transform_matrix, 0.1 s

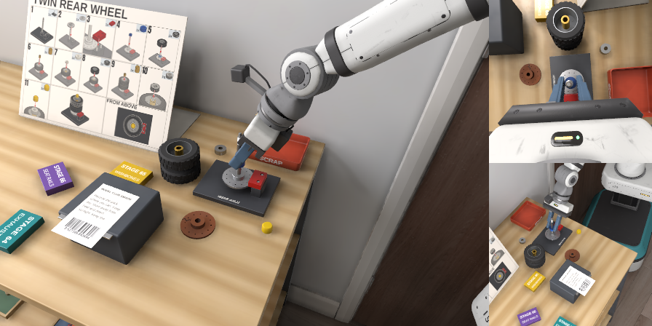R 630 -205 83, 46 -10 -88, -20 -98 0, 23. Camera 553 304 492, 10 -77 -63, -99 -17 4
matrix: 0.863 -0.201 0.463 0.630 -0.176 -0.980 -0.096 -0.205 0.473 0.002 -0.881 0.083; gripper: 0.023

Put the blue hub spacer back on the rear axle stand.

matrix: 0.863 -0.202 0.464 0.630 -0.177 -0.979 -0.097 -0.205 0.474 0.002 -0.881 0.063; gripper: 0.000
